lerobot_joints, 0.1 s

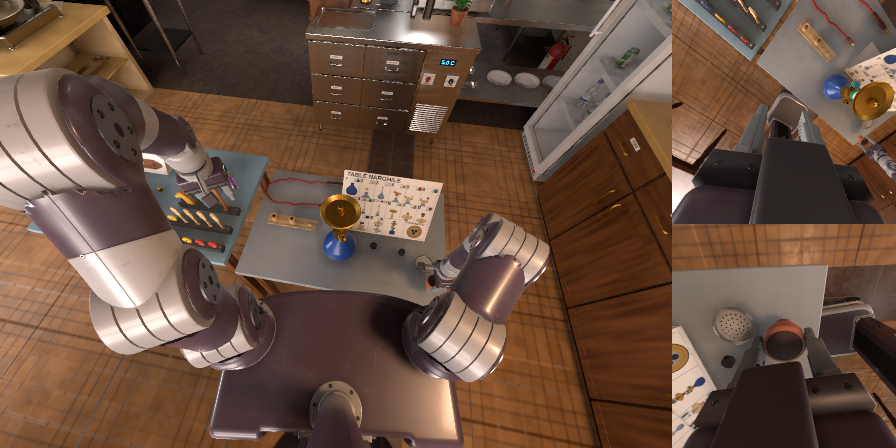R joints 36 79 44 54 0 3 53, 324 -383 104, 1 -1 -100, -100 -1 -1, 57. L joints 22 2 19 116 1 35 -1, 376 313 582, 14 5 -99, 37 -93 1, 46. Torso joints 957. Base. Camera 8 0 1115, 49 2 -87, 4 -100 0
{"right_j1.pos": 36.3, "right_j2.pos": 78.8, "right_j3.pos": 43.9, "right_j4.pos": 53.6, "right_j5.pos": -0.1, "right_j6.pos": 3.1, "right_j7.pos": 53.3, "right_grip.pos": 60, "left_j1.pos": 22.1, "left_j2.pos": 2.1, "left_j3.pos": 18.8, "left_j4.pos": 115.5, "left_j5.pos": 0.9, "left_j6.pos": 35.3, "left_j7.pos": -1.1, "left_grip.pos": 48, "t1.pos": 957.2, "forward.pos": 0.0, "left.pos": 0.0, "turn_left.pos": 0.0}

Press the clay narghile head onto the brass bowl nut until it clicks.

{"right_j1.pos": 29.6, "right_j2.pos": 63.8, "right_j3.pos": 58.5, "right_j4.pos": 54.4, "right_j5.pos": 1.1, "right_j6.pos": 3.3, "right_j7.pos": 58.7, "right_grip.pos": 50, "left_j1.pos": 22.2, "left_j2.pos": 0.4, "left_j3.pos": 22.1, "left_j4.pos": 113.7, "left_j5.pos": 1.0, "left_j6.pos": 35.6, "left_j7.pos": -1.3, "left_grip.pos": 49, "t1.pos": 958.5, "forward.pos": 0.0, "left.pos": 0.0, "turn_left.pos": 0.0}
